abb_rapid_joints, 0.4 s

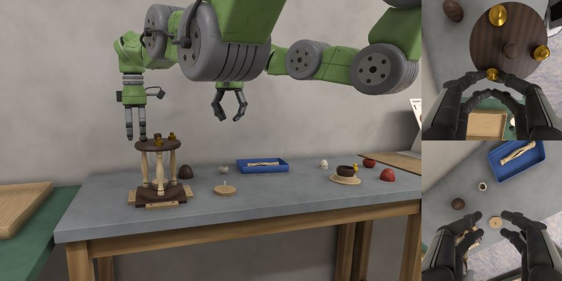R joints -2 16 73 25 120 149 -94, 592 -175 227, 0 1 -100, -82 -58 0, 32, tips 19 -24 146, 18 24 146, -18 24 146, -18 -23 146. L joints -6 37 54 7 42 -122 27, 655 135 186, 0 0 -100, -93 36 0, 18, tips 18 17 147, 18 -17 147, -18 -6 143, -18 6 143. Torso joints 818. Base. Camera -131 440 334, 79 -58 -20, -60 -80 -1
T_ROB_R: MoveAbsJ [-2.4,15.5,72.8,24.9,119.7,148.7,-93.5], vmax, fine, tool0;
T_ROB_R: g_MoveTo 32.2;
T_ROB_R: Set_thumb [18.5,-23.9,146.3];
T_ROB_R: Set_index [18.4,24.3,146.0];
T_ROB_R: Set_middle [-18.4,23.5,146.4];
T_ROB_R: Set_ring [-18.4,-23.4,146.3];
T_ROB_L: MoveAbsJ [-6.2,37.0,54.4,7.2,42.1,-122.2,27.5], vmax, fine, tool0;
T_ROB_L: g_MoveTo 18.0;
T_ROB_L: Set_thumb [18.1,17.2,146.6];
T_ROB_L: Set_index [18.4,-16.7,146.5];
T_ROB_L: Set_middle [-18.4,-6.3,143.3];
T_ROB_L: Set_ring [-18.4,6.2,143.0];
Set_torso [818.2];
Set_base [0.0,0.0,0.0];

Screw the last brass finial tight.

T_ROB_R: MoveAbsJ [-2.4,15.4,73.0,24.9,119.6,148.8,-93.5], vmax, fine, tool0;
T_ROB_R: g_MoveTo 32.3;
T_ROB_R: Set_thumb [18.5,-24.6,146.4];
T_ROB_R: Set_index [18.4,24.2,146.0];
T_ROB_R: Set_middle [-18.4,23.0,146.3];
T_ROB_R: Set_ring [-18.4,-23.5,146.2];
T_ROB_L: MoveAbsJ [-7.2,40.3,44.4,16.5,44.4,-125.8,-25.1], vmax, fine, tool0;
T_ROB_L: g_MoveTo 3.3;
T_ROB_L: Set_thumb [18.1,6.9,142.0];
T_ROB_L: Set_index [18.4,-2.4,141.5];
T_ROB_L: Set_middle [-18.4,-2.2,141.2];
T_ROB_L: Set_ring [-18.4,1.4,140.7];
